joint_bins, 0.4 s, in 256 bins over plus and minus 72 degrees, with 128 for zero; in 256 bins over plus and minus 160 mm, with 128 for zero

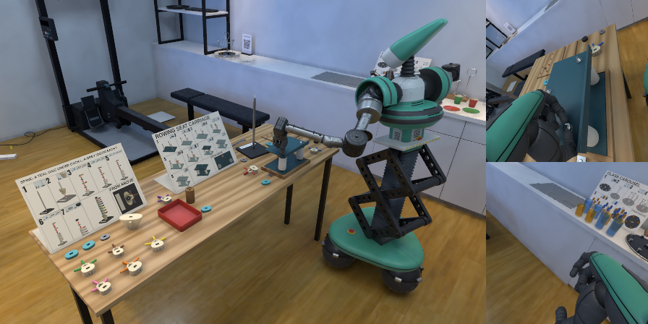R joints 116 78 -118 116 -134 63 -71, 546 -363 170, 27 22 -94, 64 -77 1, 34, tips 16 13 110, 15 80 110, 6 44 74, -10 40 66, -21 39 60. L joints -44 45 68 95 101 -87 -73, 234 584 121, 0 0 -100, -78 62 0, 3, tips 18 -34 106, 18 -60 108, 6 -43 74, -10 -40 66, -22 -39 59. Torso joints 213. Base. Camera -1009 1512 940, 76 -43 -49, -49 -87 1

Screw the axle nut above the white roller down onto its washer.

128 128 128 128 128 128 128 90 128 128 128 128 128 128 128 128 128 128 128 128 128 128 128 133 152 113 106 136 99 73 0 128 126 127 128 130 127 128 128 126 128 128 126 128 128 127 128 128 128 128
